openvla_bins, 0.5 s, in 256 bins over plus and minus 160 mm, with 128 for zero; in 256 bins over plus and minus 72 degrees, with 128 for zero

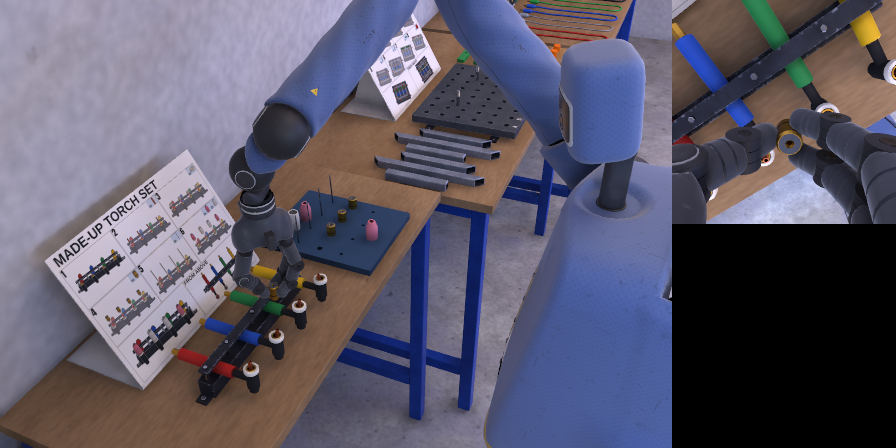R -122 117 1345, 6 79 60, 89 -32 33, 7, tips 0 -16 176, 15 14 178, -15 15 178. Base. Camera 998, -5 -81 -58

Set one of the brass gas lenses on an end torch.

104 175 54 125 88 96 0 128 128 128 128 128 128 128 128 128 128 128 128
